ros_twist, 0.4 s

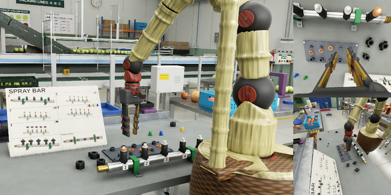R 487 197 968, -1 1 -100, -10 100 1, 31. Base. Camera -600 763 1337, 85 -50 -18, -50 -87 4

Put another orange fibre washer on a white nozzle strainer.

twist: {linear: {x: 0.090, y: -0.063, z: -0.105}, angular: {x: 0.00, y: 0.01, z: 0.21}}
gripper: {position: 0.031}
cmd_vel: {linear: {x: 0.000, y: 0.000}, angular: {z: 0.000}}
